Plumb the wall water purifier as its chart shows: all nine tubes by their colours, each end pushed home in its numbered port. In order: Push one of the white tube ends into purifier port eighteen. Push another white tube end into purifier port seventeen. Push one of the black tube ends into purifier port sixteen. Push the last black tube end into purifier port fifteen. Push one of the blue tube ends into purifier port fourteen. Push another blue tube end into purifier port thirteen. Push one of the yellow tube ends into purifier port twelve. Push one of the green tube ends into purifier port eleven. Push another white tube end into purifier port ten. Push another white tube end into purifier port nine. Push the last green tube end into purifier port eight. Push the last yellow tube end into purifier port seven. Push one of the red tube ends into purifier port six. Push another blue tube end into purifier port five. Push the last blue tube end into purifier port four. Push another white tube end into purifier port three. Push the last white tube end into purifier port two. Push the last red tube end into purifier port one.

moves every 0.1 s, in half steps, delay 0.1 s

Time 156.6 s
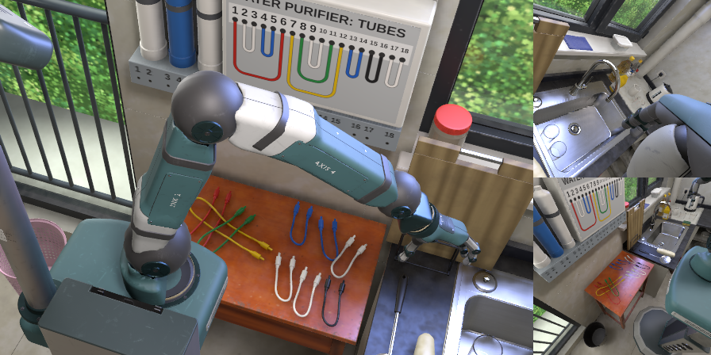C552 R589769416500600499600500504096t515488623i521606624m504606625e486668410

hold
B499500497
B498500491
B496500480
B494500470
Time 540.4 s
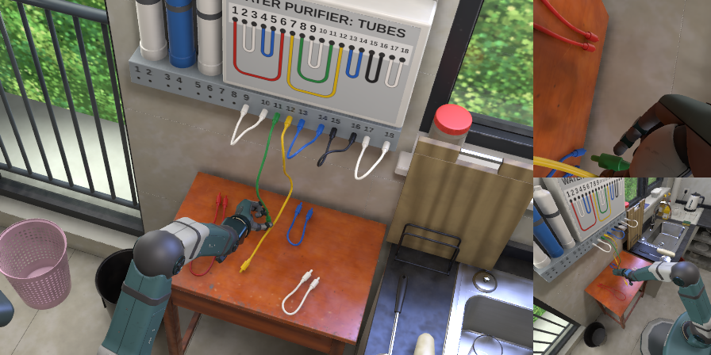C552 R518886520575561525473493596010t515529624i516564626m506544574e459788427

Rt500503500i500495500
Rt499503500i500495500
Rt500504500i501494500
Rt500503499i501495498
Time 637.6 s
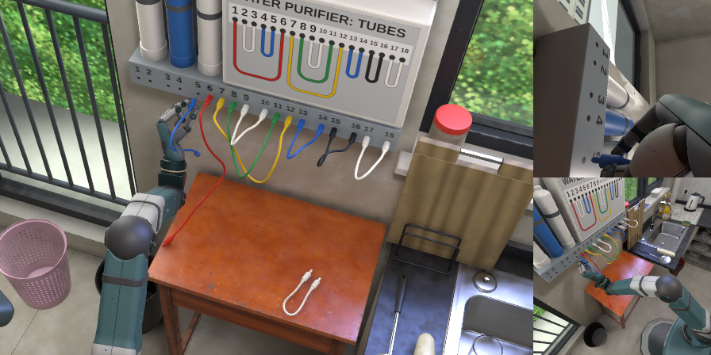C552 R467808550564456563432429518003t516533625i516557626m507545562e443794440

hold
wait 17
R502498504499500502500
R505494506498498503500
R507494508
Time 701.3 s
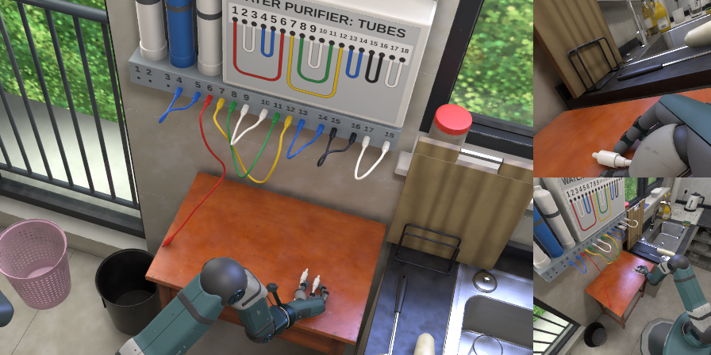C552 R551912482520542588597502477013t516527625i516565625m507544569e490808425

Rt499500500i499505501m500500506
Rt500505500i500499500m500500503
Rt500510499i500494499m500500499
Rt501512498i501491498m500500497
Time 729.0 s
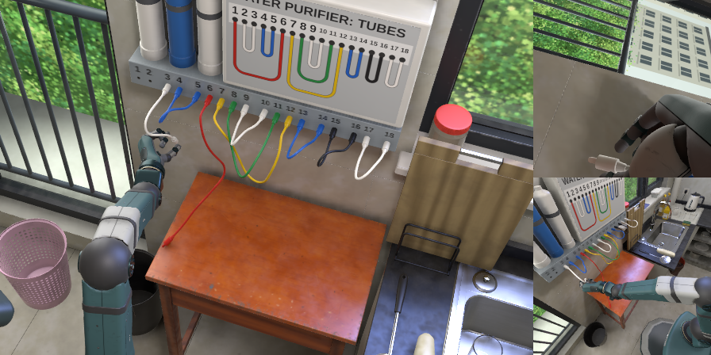C552 R454838548559536572435468569016t515525625i515569626m506543575e437777416

R502502504500500500500
hold
hold
R500500497t500502499i500497499
R499500494t500506499i500493499m500500499
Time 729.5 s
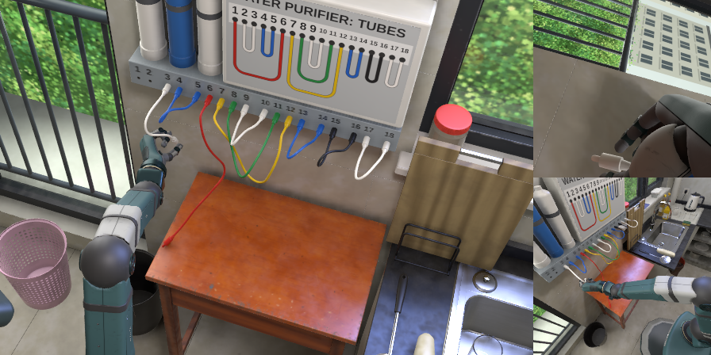C552 R454839549560536572436468570016t515525625i515569626m506543575e437778417

R499500494t500506500
Rt500504500
Rt500503500i500496500
Rt499504500m500500501
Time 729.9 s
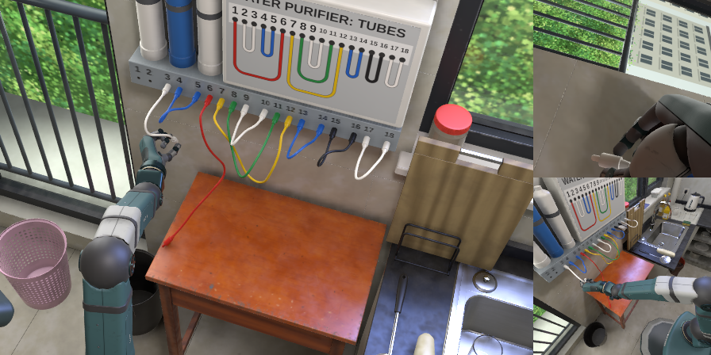C552 R454839548560536572436468570007t516531624i516563625m506543574e437778417

Ri500496500
Rt500504500i501496500
Rt501503499i501497499
Rt501508497i501492497m500500497
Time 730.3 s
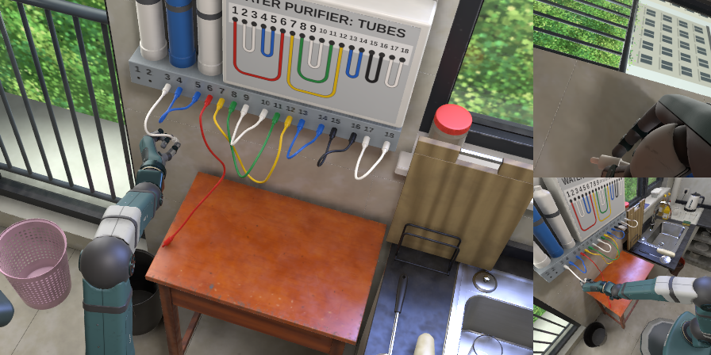C552 R454839548560536572436468570003t515533625i516560626m506543575e437778417

Rt501512496i501488496
Rt501512496m500500497
Rt501513496i502488496m500500497
Rt501514496i502488496m500500497
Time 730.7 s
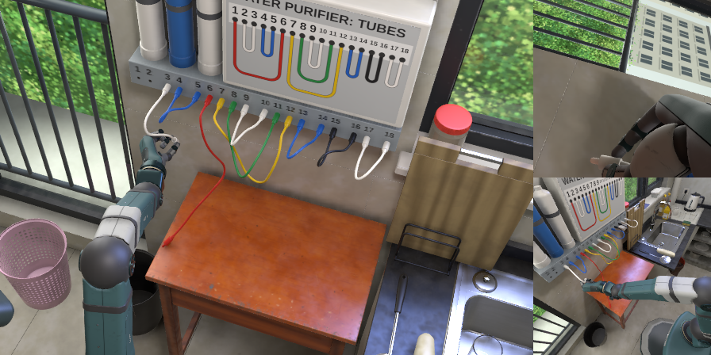C552 R454839548560536572436468570001t515535624i516558625m506543572e437778417

Ri502487495m500500497
Rm500500497
Rt502514495m500500497
Rt502515495i503486495m500500497
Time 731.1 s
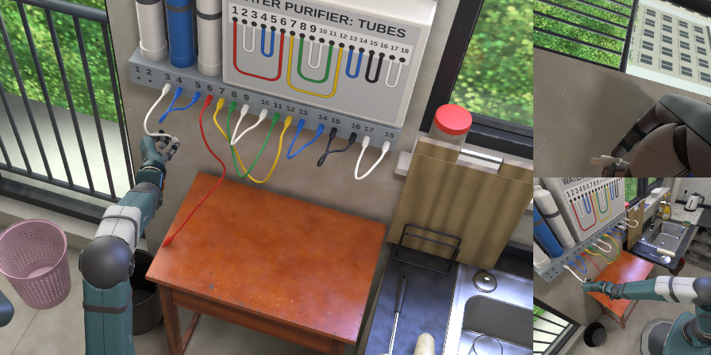C552 R454839548560536572436468570001t515535624i516558625m507544568e437778417

Rt501511496i502489496
Rt500504499i500496499m500500501
Rt500499500i499501500
Rt500497500i499503500
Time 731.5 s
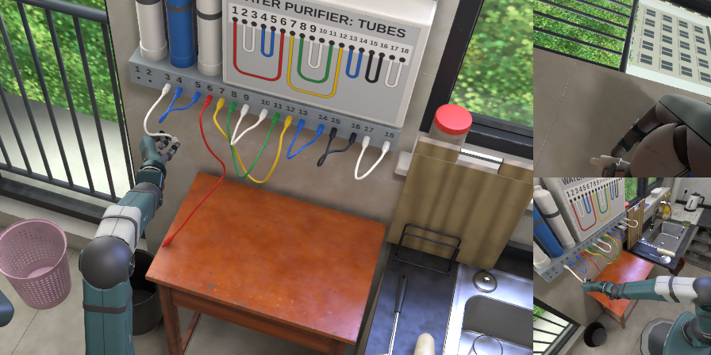C552 R454839548560536572436468570001t515535624i516558625m507544566e437778417

Rt500495500i500505500
Rt500494500i499506500m500500502
Rm500499504
Rt500498500
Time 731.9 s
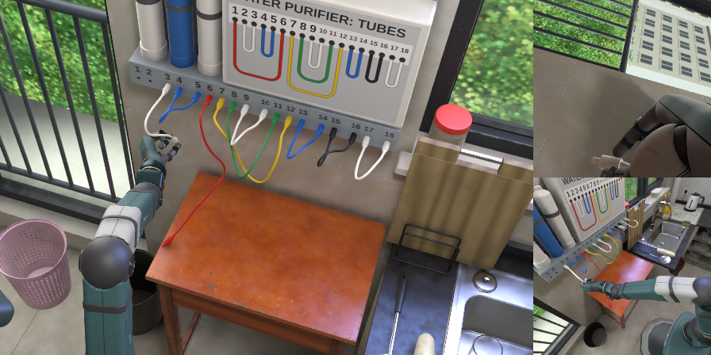C552 R454839548560536572436468570009t515530624i515563625m507544568e437778417

Ri500501500m500499503
R503500502m500500502
R506498505t500505500i500495500m499501503
Ri500495500
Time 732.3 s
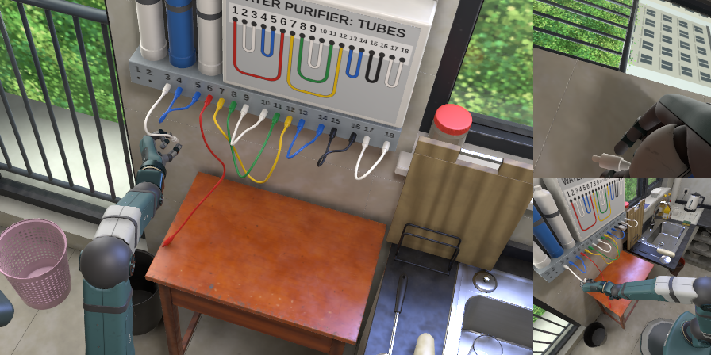C552 R454839548560536572436468570012t515528624i515566625m507543572e437778417

R502498501501500498500i500494500
Rt500504500i501494500
Rt500504500i501494500
Rt500502499i500496499
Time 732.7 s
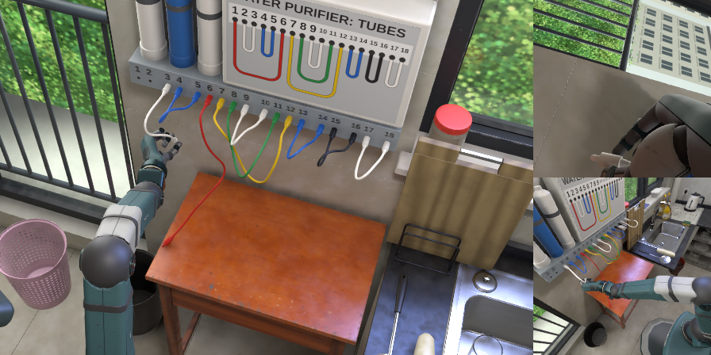C552 R455839548560535572436468570005t515532624i515560626m506544574e437778417

Rt501509497i501491496m500500498
Rt502516494i503485493m501500497
Rt502518494i503483493
Rm500500497
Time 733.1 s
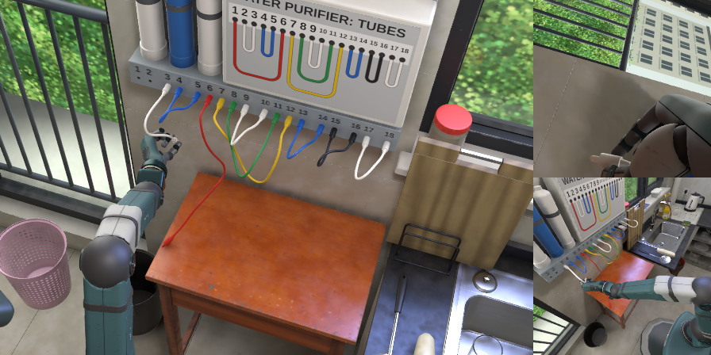C552 R455839549560535572436468570002t515534624i516558625m506544572e437778417

Rm500500497
Rm500500497
Rm500500497
hold
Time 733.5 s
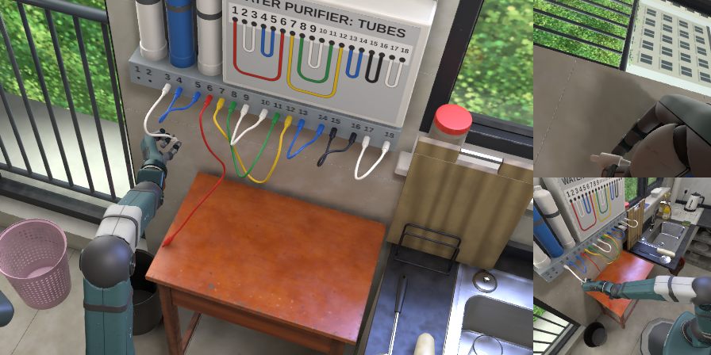C552 R455838549560535572436468570002t515534624i516558625m507544569e437778417

Rm500500497
Rt502521492i503481492m500500497
R498496499504500498500t503524490i504478490m500500497
R494492498508498496500i504477490m500500497
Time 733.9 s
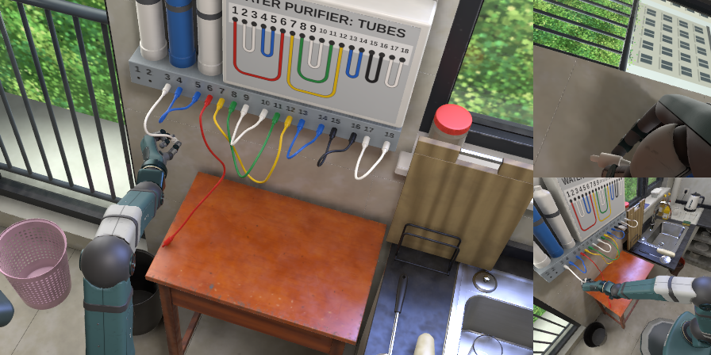C552 R455838549560535572436468570002t515534624i516558625m507544566e437778417

R485488496512498494500m500501498
R480482497518496493500i503476489
R475478496524496491500t503519493i501479491
R472474497528496489500
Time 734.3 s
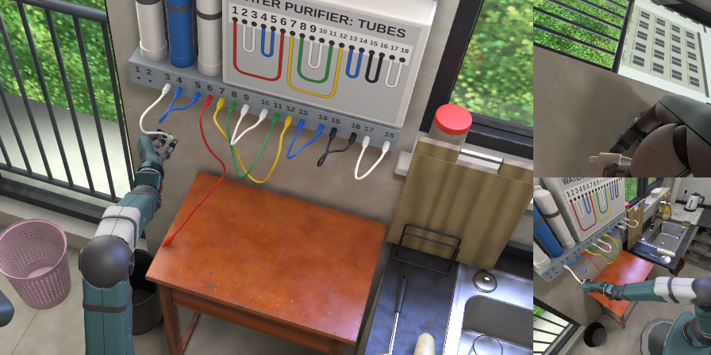C552 R452836548560527575433465566001t514535623i518558625m507545563e436778417

R468470496532496487500t504520492i502478490
R466468495535496487500t504523491i503476489
R468468499537496488500
R470468503536498489500
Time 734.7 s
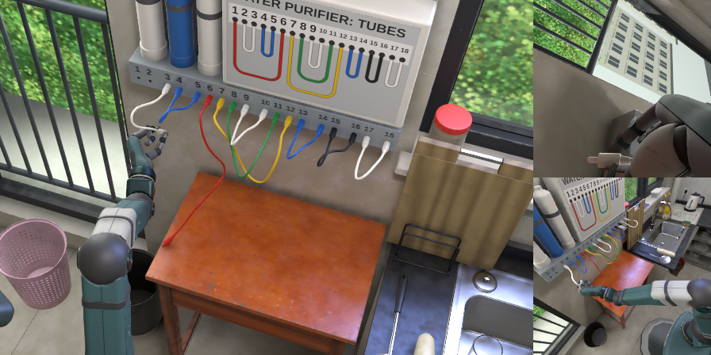C552 R445828547559501581427457553001t514535623i519558625m507545563e435780421

R471470508536498489500t506523491
R476468512537500488500t506520492i503479491
R478470516538502489500t505517494i502482493
R480470520537502491500t504520493i504480492
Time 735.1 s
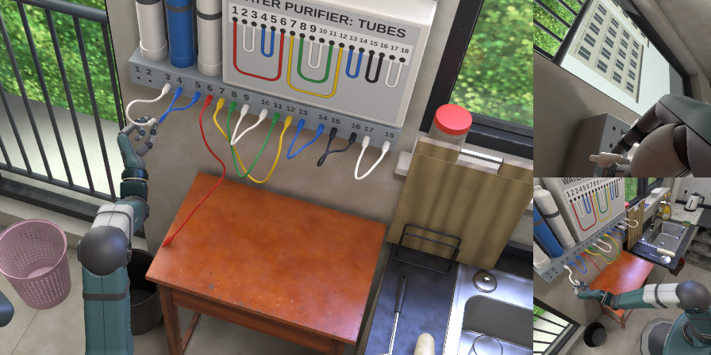C552 R441821549558480579424452543002t516535624i516558625m507545563e434783427

R481472521537504491500t502523491i504478490
R485472524536504492500t502524490i503476489
R486474525535504494500i499475488
R487476523532504494500i501476488
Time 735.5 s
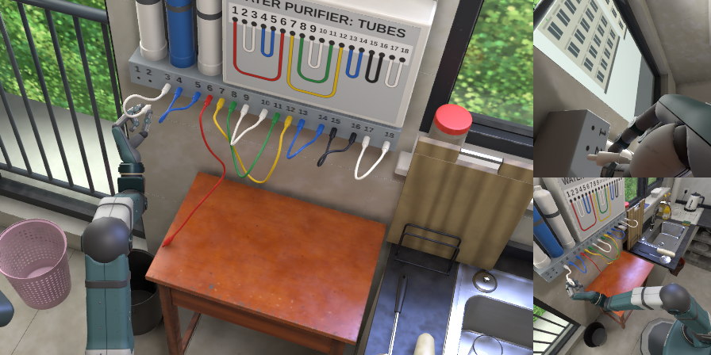C552 R437814553557457570421447532002t516535624i519558626m507545563e433791438

R490478523524504495500
R493478522518504496500
R499480522511504498500
R503484520
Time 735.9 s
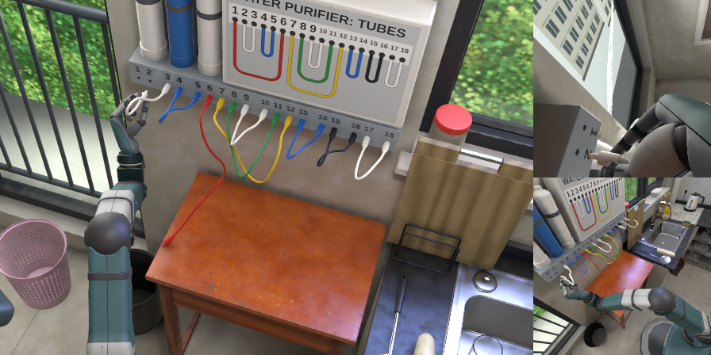C552 R436809557558443559420445524002t517535624i517558625m507545563e432799446

R502490511
Rt502517494i501483493
Rt501510497i500490497m500500499
R500500500
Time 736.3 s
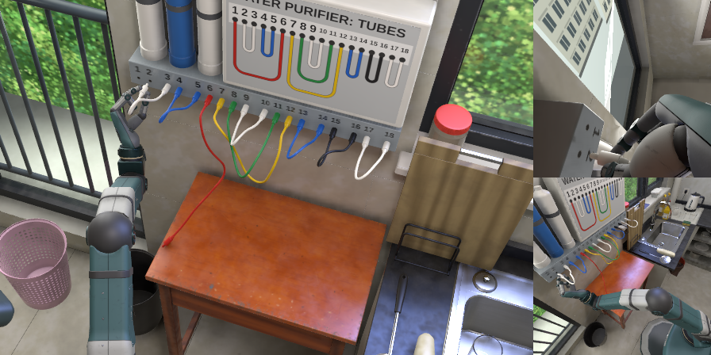C552 R436807560558442557420445524002t517534624i516558625m507545563e432800447

hold
hold
hold
hold
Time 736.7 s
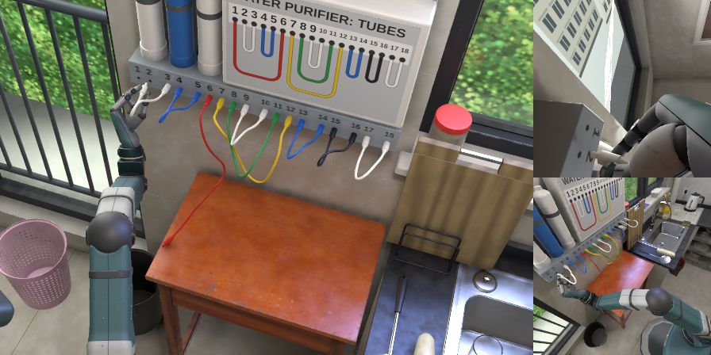C552 R436807560558442557420445524003t518534624i516558626m507545562e432800447

Ri502488496m500500501
Rt499512496
Ri502487495
Rt499513496
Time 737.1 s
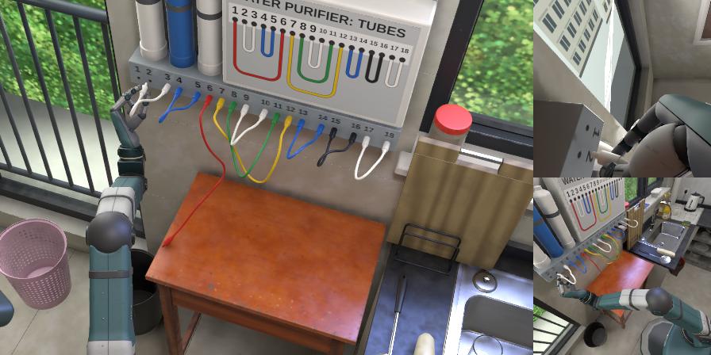C552 R436807560558442557420445524003t518534624i516558625m507545563e432800447

hold
Rt499514495i502486495
Rt500515495
hold
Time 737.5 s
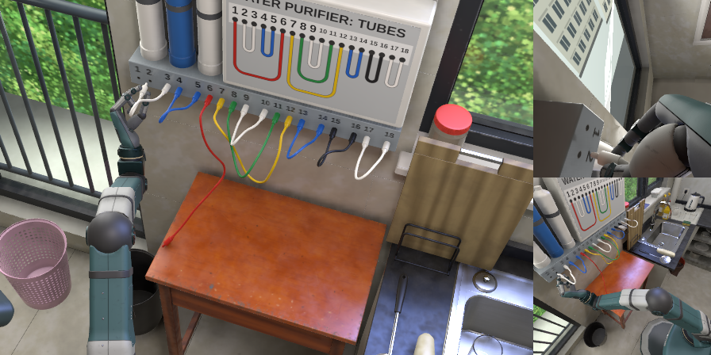C552 R436807560558442557420445524003t517534624i516558625m507545563e432800447

Ri503485494
Rt500516495i503484494
hold
hold
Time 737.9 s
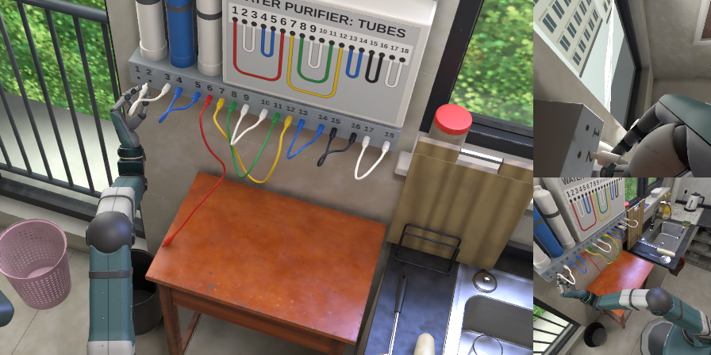C552 R436807560558442557420445524003t517534624i516558625m507545563e432800447

hold
hold
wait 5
Rt499516494
hold
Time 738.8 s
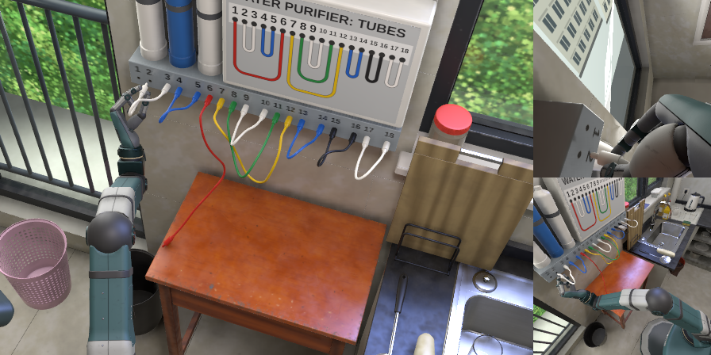C552 R436807560558442557420445524003t517534624i516558625m507545563e432800447

hold
hold
Rt499510497i501489496
Rt500510497
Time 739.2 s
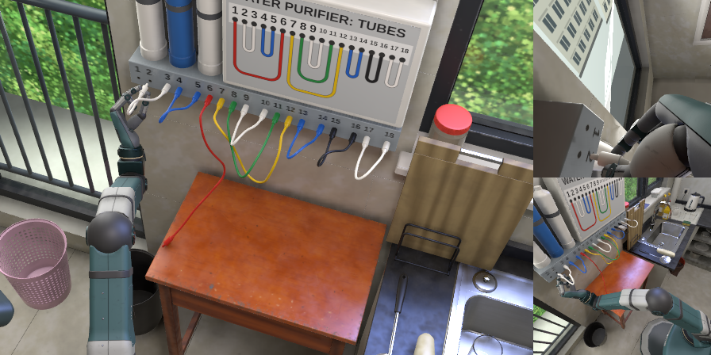C552 R436807560558442557420445524003t516534624i516558625m507545563e432800447

hold
hold
hold
hold
hold
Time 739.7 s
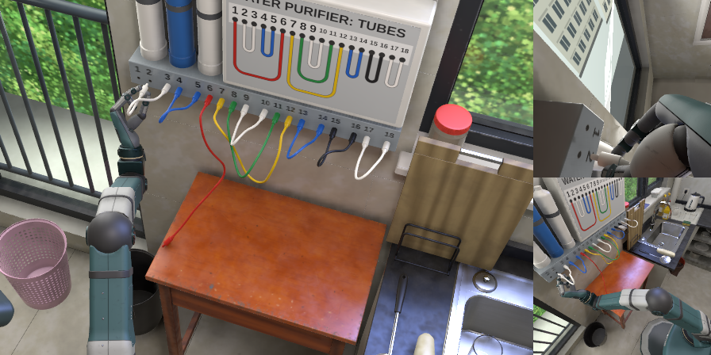C552 R436807560558442557420445524003t515533624i516558625m507545563e432800447

R502500501499498502500
R502500501496498502500
R503498502496502499500
R502498504494506495500
R502502507493510492500
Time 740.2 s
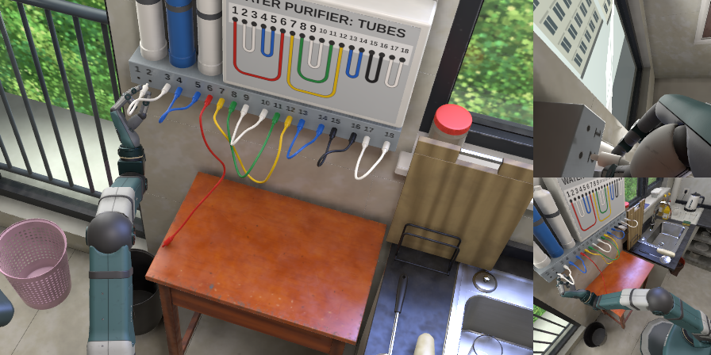C552 R436807560558443558420445525003t515533624i516558625m507545563e432800447

R502502507493510492500
R504500505495508494500
R502500504496506495500
hold
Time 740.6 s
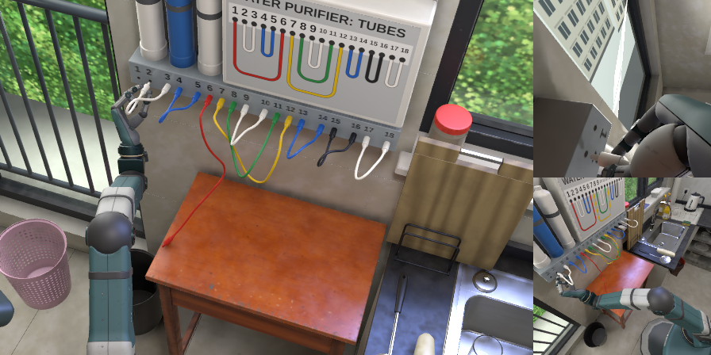C552 R437807562558442557419450532003t515533624i516558625m507545563e432799446

hold
hold
hold
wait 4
R500500500502496504500
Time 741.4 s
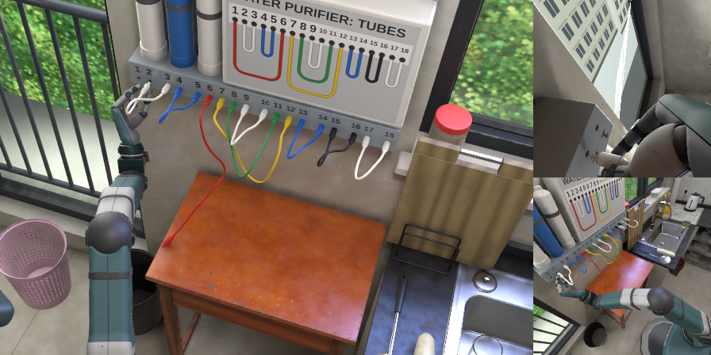C552 R437807562558442557419451533003t515533624i516558625m507545563e432799446

R502500501505492506500
R502500501507492508500
R500502503508496503500
hold
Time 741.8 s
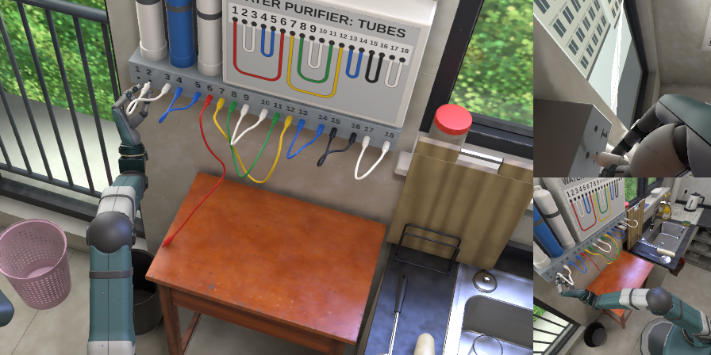C552 R437807562558443558420447528003t515533624i516558625m507545563e432800447

hold
hold
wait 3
Rt501512496i502490497
hold
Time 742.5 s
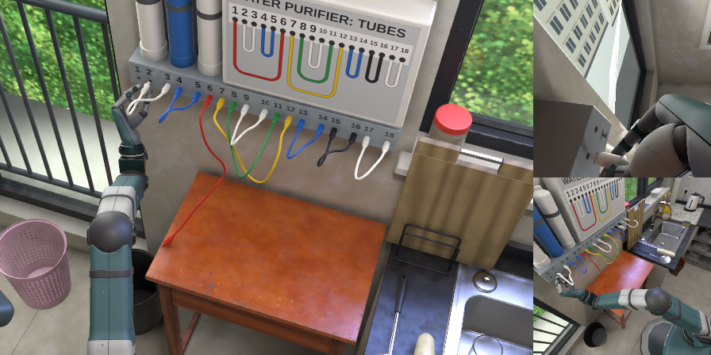C552 R437807562558442557420447527003t515533624i516558625m507545563e432801448

hold
hold
hold
hold
hold
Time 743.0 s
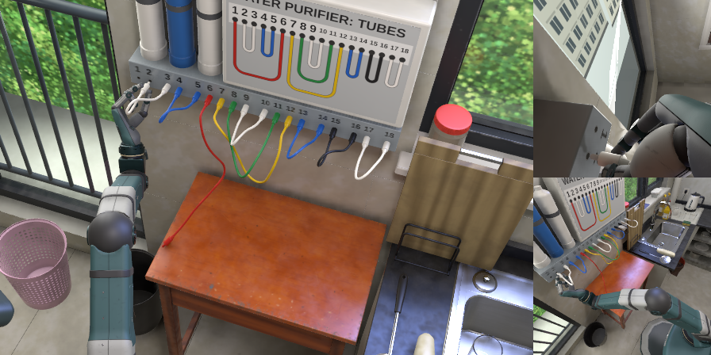C552 R437807562558442557420447527003t515534624i516559626m507545563e432801448

R503498500499498502500
R503498500498496503500
R505498504
R506498509
